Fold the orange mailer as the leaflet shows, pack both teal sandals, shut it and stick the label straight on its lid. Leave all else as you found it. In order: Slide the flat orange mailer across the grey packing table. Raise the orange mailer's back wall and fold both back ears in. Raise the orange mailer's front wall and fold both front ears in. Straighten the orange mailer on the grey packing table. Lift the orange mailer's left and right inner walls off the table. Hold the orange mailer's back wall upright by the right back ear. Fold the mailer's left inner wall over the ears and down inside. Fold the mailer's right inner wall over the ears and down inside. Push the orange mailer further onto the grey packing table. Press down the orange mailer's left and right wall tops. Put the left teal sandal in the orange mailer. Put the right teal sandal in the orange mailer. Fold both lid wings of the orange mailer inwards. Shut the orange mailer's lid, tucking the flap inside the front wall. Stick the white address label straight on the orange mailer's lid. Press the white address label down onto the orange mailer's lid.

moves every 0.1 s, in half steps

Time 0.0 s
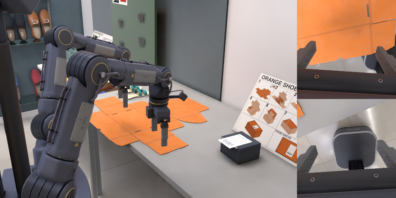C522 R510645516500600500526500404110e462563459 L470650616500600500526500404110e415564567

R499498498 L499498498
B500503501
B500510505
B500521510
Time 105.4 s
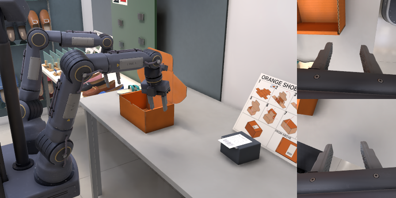C522 R512641572514598514588494454050e440577514 L456642653513599504411513456050e374574623

R496472395522452490500 L476478486478432478500
R495474402520456491500 L474476487477430479500
R496484440512472493500 L474476487474432478500
R497494479 L475478489475436480500
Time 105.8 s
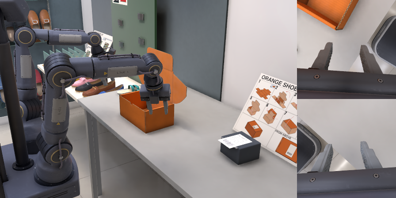C522 R511635550513593534598492484050e430576503 L451637650531595497452513413050e359572626

L483486494483460486500
hold
L499500498498498501500
hold
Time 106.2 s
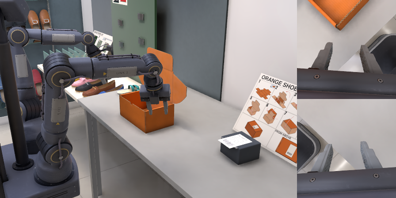C522 R511635550513593534599492485050e430576503 L449635649537593496469508405050e353573628

hold
hold
hold
L496500500
R497500499
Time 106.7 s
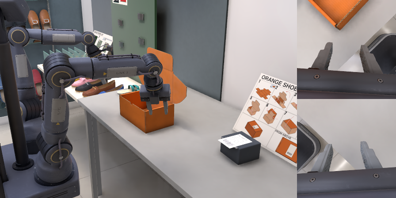C522 R511635550513593534599492485050e430576502 L448635649536593496469508405050e353573628

hold
L498498501
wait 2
L497500499 B502502500
B511510500
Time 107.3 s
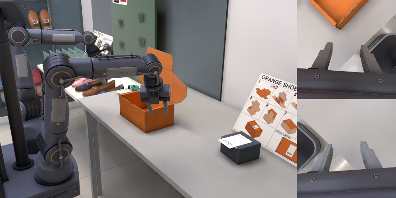C522 R511635551513593534599492485050e430576503 L449635650536593496469508405050e353573628

B522521498
B533531497
B539537497
B541539497
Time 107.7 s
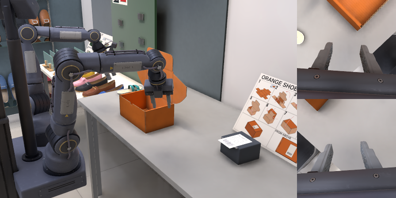C522 R516635569513593534598492485050e434576519 L454635669536593496469508405050e357573645

B538537497
B533531497
B522521498
B511510499
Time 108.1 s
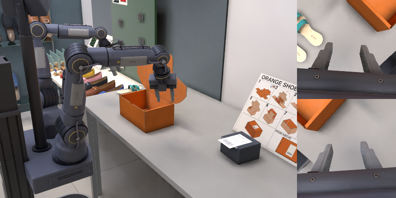C522 R520635584513593533598492484050e438576537 L459636684536593495468508406050e362573664

hold
hold
hold
hold
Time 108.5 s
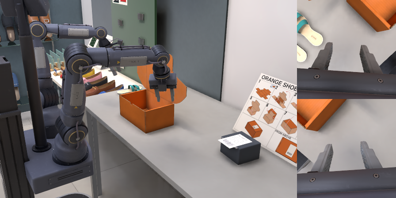C522 R520635584513593534598492484050e438576538 L459635684536593496468508406050e363573665

hold
hold
L506510527496470505505
L514520554490440510510
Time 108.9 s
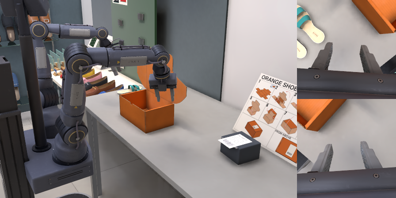C522 R520635584513593534598492484050e438576538 L459636686535593497476507403050e365573664

L520526564486426512500
L518526565488426511515
L516526562488428511500
L516524562489428509504e588514480
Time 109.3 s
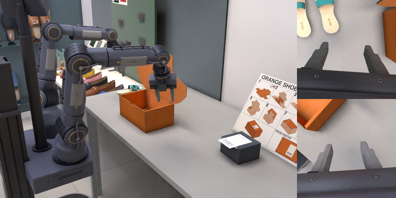C522 R520635584513593534598492484050e438576538 L464642700526597505529497404065e382573659

L517524564491426508500
L517526564493424508503
L517526564492426507500
L517524564494426506503
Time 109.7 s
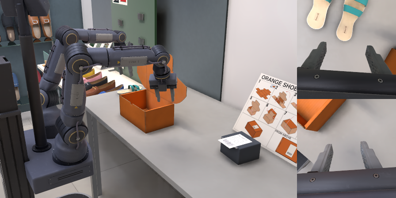C522 R520635584513593534598492484050e438576538 L469648715514598510580495440075e401579657

L517524564497426504500
L516526562500426504500
L517526564502424503500
L517524564504426503503
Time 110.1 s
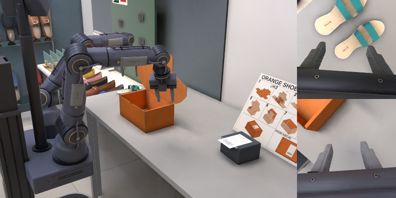C522 R520635584513593534598492484050e438576538 L473654729503599515600498491078e417589661

L516522562505426504500
L515524563506424503500
L516524562506426503500
L514522558505430502500
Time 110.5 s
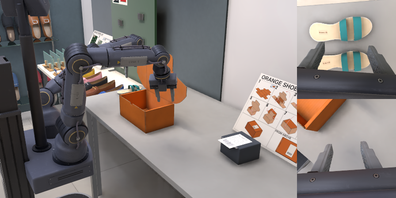C522 R520635584513593534598492484050e438576538 L477659742490598518590501544078e430605672

L508516535503456501500
L501506511502484499503
hold
hold
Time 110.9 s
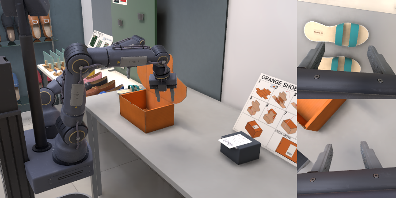C522 R520635584513593534598492484050e438576538 L478660745488598517583500556078e432612678

hold
L498498501500500500503
hold
hold
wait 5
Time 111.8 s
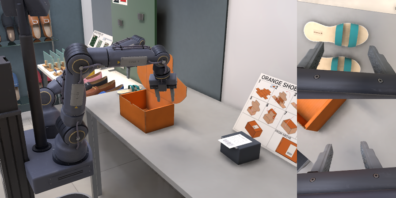C522 R520635584513593534598492484050e438576538 L478660745488598517583500556081e432612678

L495530507
L492560514e513518495
L490570515e516520496
L492558511
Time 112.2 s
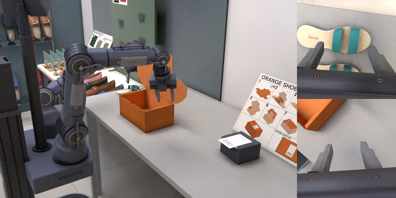C522 R520635584513593534598492484050e438576538 L477670747488598517583500556081e434614677

L492552509
L491548508
L494528506
hold
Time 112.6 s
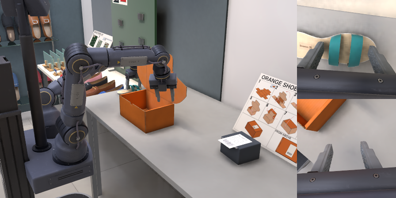C522 R520635584513593534598492484050e438576538 L476680749488598517583500556081e435616677

hold
L499498498500500500495
hold
hold
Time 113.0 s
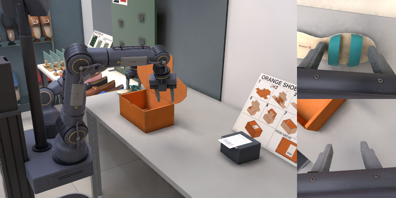C522 R520635584513593534598492484050e438576538 L476680749488598517583500556076e435617677

L497498499500500500495
L497498499500500500495
L497498499500500500495
L497498499500500500495
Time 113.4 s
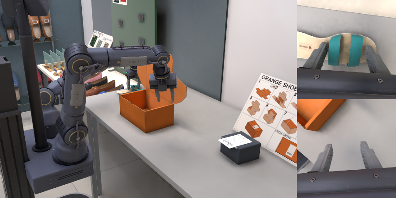C522 R520635584513593534598492484050e438576538 L476680749488598517583500556066e435617677

L498498501500500500495
L498498501500500500495
L497500499500500500495
L499500498500500500495
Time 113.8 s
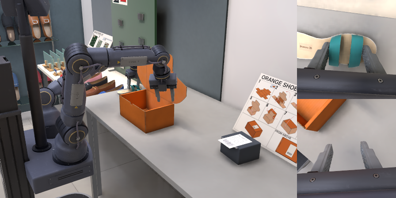C522 R520635584513593534598492484050e438576538 L476680749488598517583501556058e435617677

L499498498500500500495
L497498499500500500495
L497498499
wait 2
L497458499
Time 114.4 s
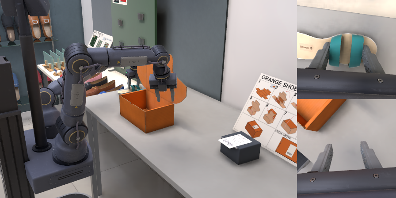C522 R520635584513593534598492484050e438576538 L476679749487598517583501556056e435617677

L495418496499504498500
L486400478499522498500
L473412456497542499500
L465432437496560500500e458412430
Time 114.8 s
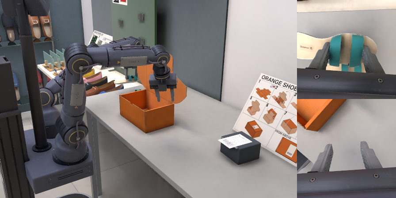C522 R520635584513593534598492484050e438576538 L473660743493598518593500537056e429605673

L458452425495572498500e444410426
L455464424496574500500
L453464421496576500500
L453464421497576499500
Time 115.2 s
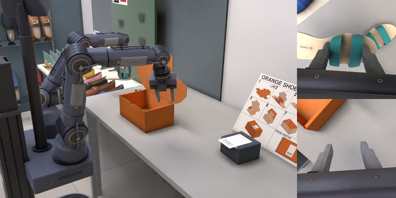C522 R520635584513593534598492484050e438576538 L463652727503599516598500482056e414586659

L455464424500574500500
L454464423502576499500
L455464420503576498500
L456464422503574498500
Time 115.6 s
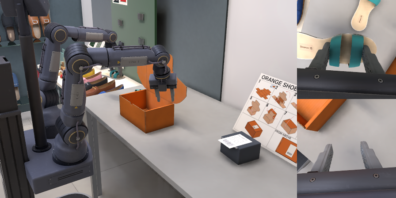C522 R520635584513593534598492484050e438576538 L454645710513598514574500432056e389574654

L458466430503570498500e383480513
L473478456502544499500
L489492485500514500500
hold
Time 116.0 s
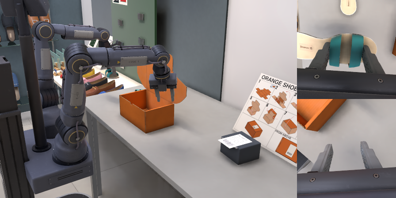C522 R520635584513593534598492484050e439576538 L449642702518598511553500415056e372572656

hold
L497498499 B500499500
B500491500
B500476500
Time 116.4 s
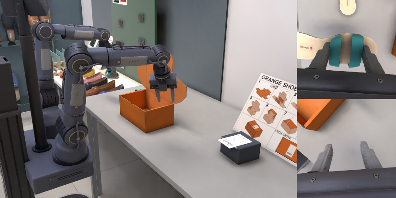C522 R521635583514593533598492484050e439576537 L450642701518598510553499415056e373572655

B500461501
B500453501
B499453501
B499463500
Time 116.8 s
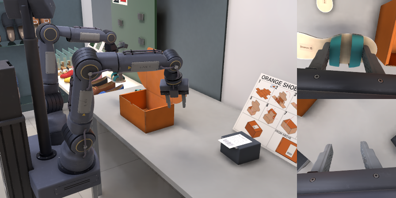C522 R531636566513593534598492484050e449576522 L460642684517598511553500415056e382572640

B500477500
hold
hold
hold
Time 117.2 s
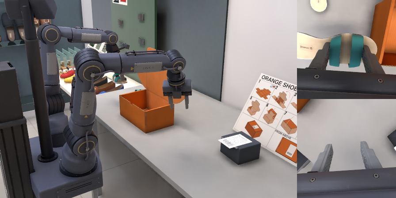C522 R533635564513593534598492484050e452576517 L462642682518598511553500416056e385572635

hold
hold
hold
hold
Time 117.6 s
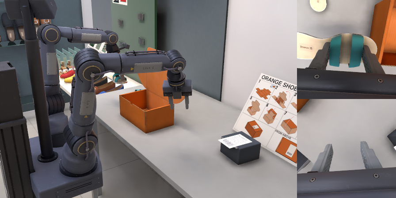C522 R533635563513593534598492484050e452576517 L462642681518598511553500415056e385572635

L480502546
L468504578
L503506533
L551504455
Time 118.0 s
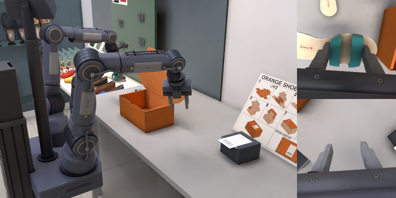C522 R533635564513593534598492484050e452576517 L462643688518598510553499416056e388572638

L577504413503502501500
L579504408e552504454
L580506409e558508452
L579506412e557512454
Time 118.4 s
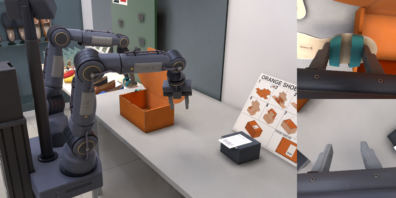C522 R533635563513593534598492484050e452576517 L479644669517598511553501415056e399573628

L577504413e556514457
L575504414e554518458
L576506416e556522457
L576506416e557526459
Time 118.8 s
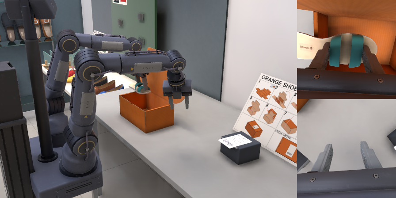C522 R533635563513593534598492484050e452576517 L493646653517598511553501415056e411577619

L577506413e560530459
L570504421e556534464
L543502450
L514500483
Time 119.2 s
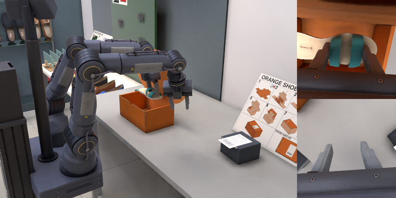C522 R533636563513593534598492484050e452576517 L508647636517598511553501415056e422583611

L498498501
L497498502499500498500
hold
L497504502
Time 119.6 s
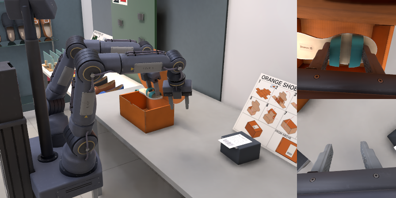C522 R533635563513593534598492484050e452576517 L508647637518598511553500415056e421583611

L503536505
L508572507
L508588507500498500500
L502592503
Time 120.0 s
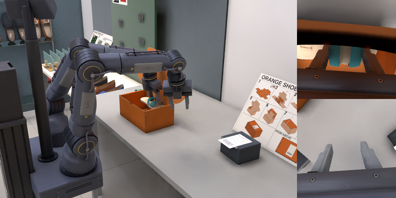C522 R533636563513593534598492484050e452576517 L510660638517598511553500415056e425586611

L497586502
L496580500
L498558501e520516491
L497540499500500500518
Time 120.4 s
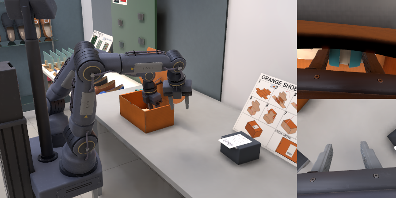C522 R533635563513593534598492484050e452576517 L510678638518598511554500416056e430589610

L497518499
hold
hold
hold
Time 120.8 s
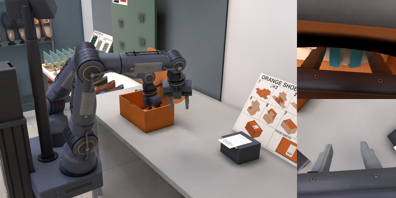C522 R533635563513593534598492484050e452576517 L509679638517598511554500416074e431590609

hold
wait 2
L488444495
L479392491
L466368496500496500500
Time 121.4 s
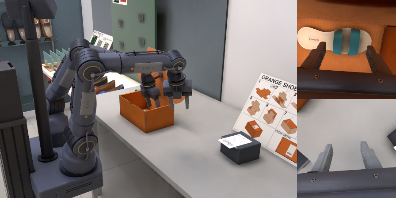C522 R533635563513593534598492484050e452576517 L507665637518598511554500416074e426586609

L454380512500490500500
L435404539498482501500e438466512
L413436562497474502503e438468516
L400462579497466504500
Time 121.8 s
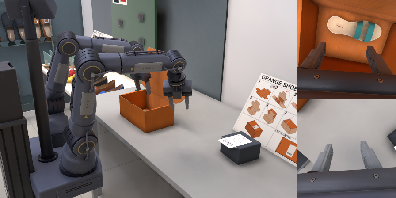C522 R533636563513593534598492484050e452576517 L495648644516598512564499423074e412578612

L398476587497464504500
L397484590497464504500
L397486590497464502500
L402486592497464502500e454488528
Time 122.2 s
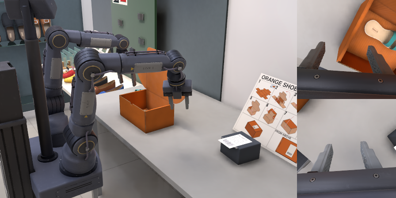C522 R533635563513593534598492484050e452576517 L471644665511599513583498445077e398573620

L406488599499462503500
L413492606500462504500
L422494610499462503503
L429496618499462503500
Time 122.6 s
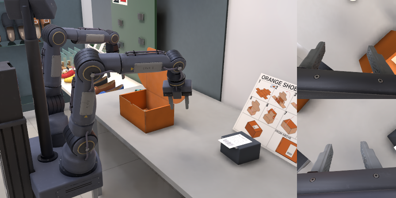C522 R533635563513593534598492484050e452576517 L454642688505599514595499470077e394572627

L441498620501462502500
L465500625501460502500
L496502624503458501500
L536504617504458503500
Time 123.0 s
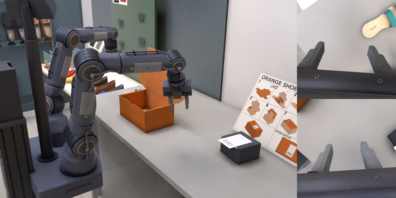C522 R533635563513593534598492484050e452576517 L450642715499599515600501500080e407576637

L569506606504460503500
L587510586504462500500
L595516571503464498500
L600532540504464500500
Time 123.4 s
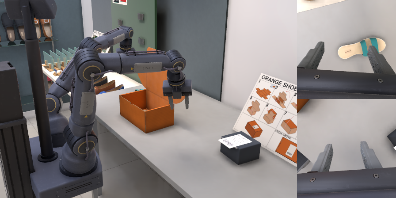C522 R533635563513593534598492484050e451576517 L468645732494598516596502528080e429593654

L605554507504460500500
L602568470506460499500
L591574449506464499500e561560477
L556548457503478498500
